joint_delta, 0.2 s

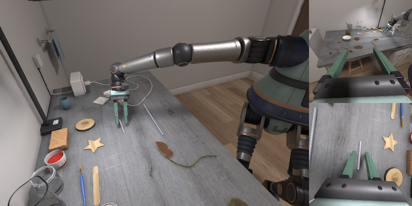R joints 97 56 125 34 82 84 -136, 363 -704 31, 46 22 -86, 70 -69 20, 28. L joints 24 24 0 128 -98 79 -12, 420 85 226, 38 -89 -26, -89 -42 15, 80. Torso joints 217. Camera 832 -319 507, -76 -35 -55, -39 92 -5

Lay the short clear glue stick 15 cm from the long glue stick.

R610460413597479523467500
